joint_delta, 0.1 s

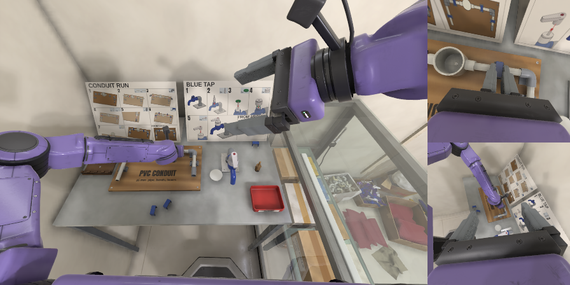R joints 143 61 83 128 111 59 -32, 371 -37 495, 37 73 -58, 91 -17 37, 94. L joints 97 38 52 100 26 55 79, 601 187 36, 62 2 -79, 3 -100 -1, 15. Torso joints 828. Base. Camera 127 2 677, 64 2 -77, 2 -100 0

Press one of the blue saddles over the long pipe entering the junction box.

R498498499497500499498500 L487494500487493493508492 B500500500
